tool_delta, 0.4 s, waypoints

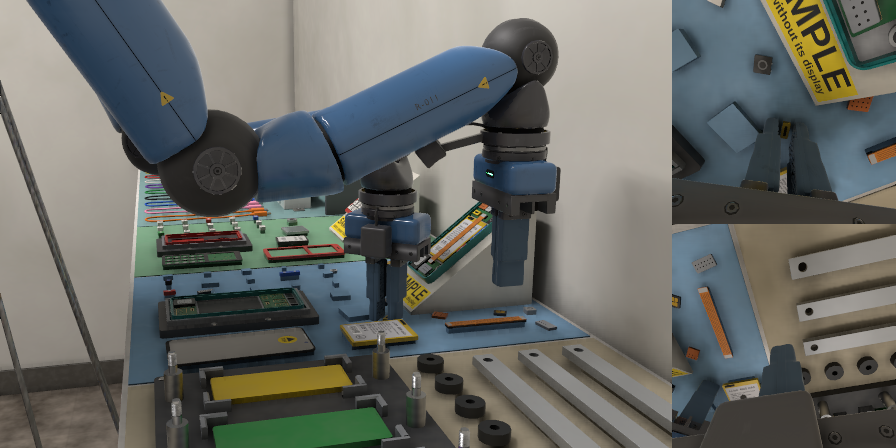R 181 225 752, 0 100 0, 23 0 -97, 0. L 61 307 870, 0 100 0, 90 0 -44, 13. Base. Camera 314, 0 22 98, 100 0 0

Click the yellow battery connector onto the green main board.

R500500500500500500501 L500500500500500501487 B500500500
